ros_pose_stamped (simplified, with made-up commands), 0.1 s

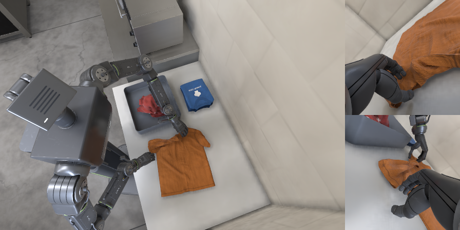R 223 -8 24, 11 10 -99, 74 66 14, 34, tips 13 16 104, 17 62 105, 3 63 105, -10 63 102, -23 65 92. L 419 161 22, 15 -15 -98, -70 68 -21, 34, tips 13 -16 104, 17 -62 105, 4 -63 105, -10 -63 102, -23 -64 92. Base. Camera 448 -218 1208, -7 39 -92, 100 5 -5
right_pose: {position: {x: 0.2230, y: -0.0077, z: 0.0237}, orientation: {x: 0.406, y: 0.911, z: 0.066, w: 0.028}}
right_gripper: {position: 0.0338}
right_thumb: {thumb_x: 0.0125, thumb_y: 0.0160, thumb_z: 0.1044}
right_index: {index_x: 0.0173, index_y: 0.0621, index_z: 0.1051}
right_middle: {middle_x: 0.0035, middle_y: 0.0627, middle_z: 0.1052}
right_ring: {ring_x: -0.0104, ring_y: 0.0627, ring_z: 0.1022}
right_little: {little_x: -0.0229, little_y: 0.0647, little_z: 0.0918}
left_pose: {position: {x: 0.4193, y: 0.1612, z: 0.0222}, orientation: {x: -0.385, y: 0.917, z: -0.097, w: 0.042}}
left_gripper: {position: 0.0335}
left_thumb: {thumb_x: 0.0132, thumb_y: -0.0162, thumb_z: 0.1042}
left_index: {index_x: 0.0173, index_y: -0.0619, index_z: 0.1052}
left_middle: {middle_x: 0.0037, middle_y: -0.0627, middle_z: 0.1051}
left_ring: {ring_x: -0.0103, ring_y: -0.0632, ring_z: 0.1021}
left_little: {little_x: -0.0232, little_y: -0.0641, little_z: 0.0918}
base: {forward: 0.0000, left: 0.0000, turn_left: 0.000}

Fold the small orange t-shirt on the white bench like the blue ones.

right_pose: {position: {x: 0.2229, y: -0.0075, z: 0.0258}, orientation: {x: 0.406, y: 0.911, z: 0.066, w: 0.028}}
right_gripper: {position: 0.0335}
right_thumb: {thumb_x: 0.0124, thumb_y: 0.0155, thumb_z: 0.1043}
right_index: {index_x: 0.0172, index_y: 0.0620, index_z: 0.1056}
right_middle: {middle_x: 0.0037, middle_y: 0.0627, middle_z: 0.1049}
right_ring: {ring_x: -0.0100, ring_y: 0.0632, ring_z: 0.1018}
right_little: {little_x: -0.0228, little_y: 0.0648, little_z: 0.0918}
left_pose: {position: {x: 0.4192, y: 0.1613, z: 0.0241}, orientation: {x: -0.385, y: 0.917, z: -0.097, w: 0.042}}
left_gripper: {position: 0.0337}
left_thumb: {thumb_x: 0.0129, thumb_y: -0.0158, thumb_z: 0.1043}
left_index: {index_x: 0.0173, index_y: -0.0620, index_z: 0.1052}
left_ring: {ring_x: -0.0104, ring_y: -0.0624, ring_z: 0.1022}
left_little: {little_x: -0.0236, little_y: -0.0639, little_z: 0.0920}
base: {forward: -0.0002, left: 0.0000, turn_left: 0.000}
